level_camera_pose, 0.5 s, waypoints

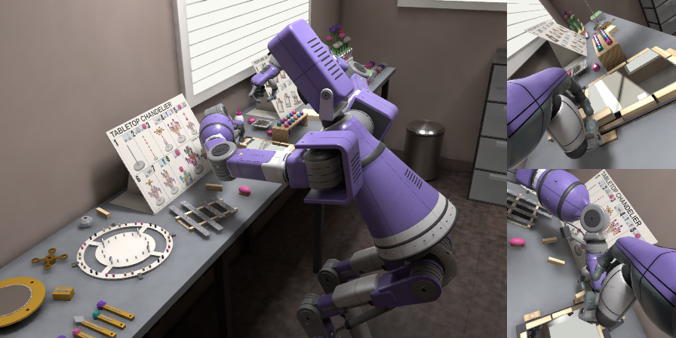R 20 585 1711, 0 100 0, -95 0 -32, 10, tips 18 29 106, 18 65 108, 7 44 74, -10 41 66. L -79 758 1738, 7 98 21, -37 22 -90, 2, tips 18 -34 106, 19 -57 108, 7 -44 65, -10 -42 57. Base. Camera 827, -1 45 89, 100 3 0
R505646678500600500405500468010t500500500i500500500m500500500r500500500 L480689685507598521463522410002t500500500i500500500m500500500r500500500 B500500500

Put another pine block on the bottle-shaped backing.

R505646678500600500405500468011 L482694690508597522458523412000t500498499i501504498r500501501
